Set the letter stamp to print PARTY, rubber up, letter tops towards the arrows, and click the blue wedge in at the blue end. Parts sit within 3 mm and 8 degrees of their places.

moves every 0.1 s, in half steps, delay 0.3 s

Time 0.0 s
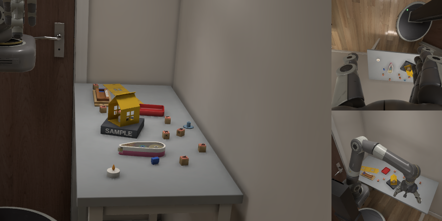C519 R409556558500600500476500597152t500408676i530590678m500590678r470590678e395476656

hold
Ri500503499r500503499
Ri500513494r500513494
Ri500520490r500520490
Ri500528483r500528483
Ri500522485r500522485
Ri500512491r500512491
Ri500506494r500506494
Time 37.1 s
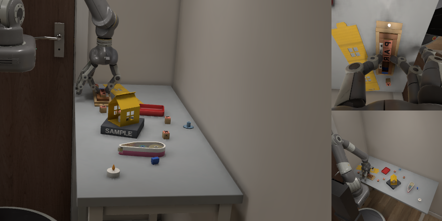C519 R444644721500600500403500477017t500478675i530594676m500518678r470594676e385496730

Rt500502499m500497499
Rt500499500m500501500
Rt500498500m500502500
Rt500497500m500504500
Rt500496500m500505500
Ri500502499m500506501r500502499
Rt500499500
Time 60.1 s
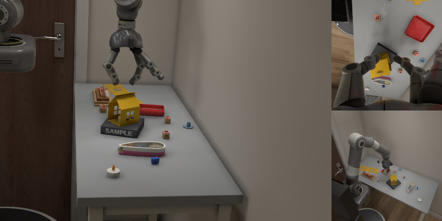C519 R471615660501600497592500539037t500469676i530625657m500529678r470624657e400477669

R544522388500494500500
R543536391500496500500
R541542391500496500500
R541544391502496499500
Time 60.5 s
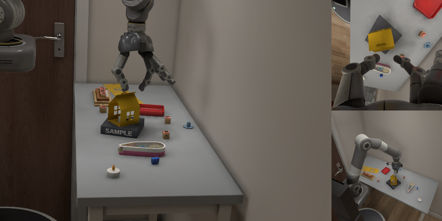C519 R482614635502600496589500546037t500469676i530625657m500529678r470625657e406480661

R541546391502496499500
R541548391502496499500
R541546396500496500500
R537544398500496500500
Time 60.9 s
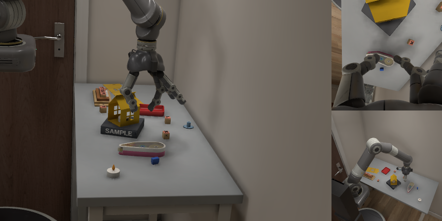C519 R491623610500600498587501549037t500469676i530625657m500529678r470625657e420490648

R534544410502496499500
R527544429
R520538456499498498500
R509528481
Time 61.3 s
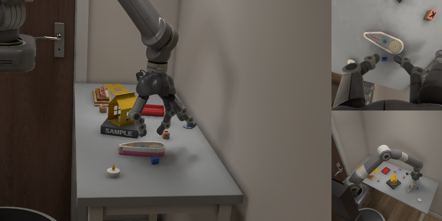C519 R499633587499600500586501552037t500469676i530625657m500529678r470625657e431506633

R503518497
R502508499
R501504502
R501502502
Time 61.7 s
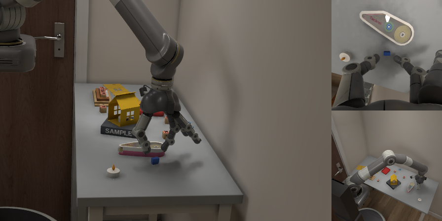C519 R502641578499600501585501553037t500469676i530625657m500529678r470625657e435517625

hold
hold
hold
hold
R500508500500498500500t500502499m500497499
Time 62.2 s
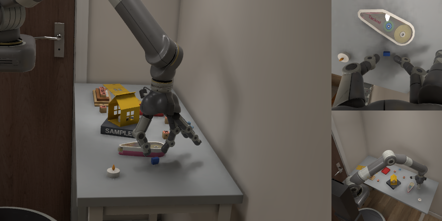C519 R503642578500600500585500553037t500469676i530625657m500529678r470625657e436517625

R500518500t500505499i500496503m500493498r500497503
R500524500500498500500t500501500i500501500m500499500r500500499
R500524500t500503499i500499501m500496499r500499501
R498518501t500502500i500502498m500499501r500502498
R500512500i500500501m500497500r500501500
R500506500i500501499m500499501r500501499
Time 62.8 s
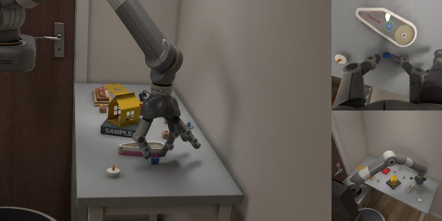C519 R503645578500600500584500554030t500472675i530622659m500525677r470623659e437519624

Rt500504501m500496501
R500500500
R500500500t500504500m500495500
Rt500505500m500494500r500502498
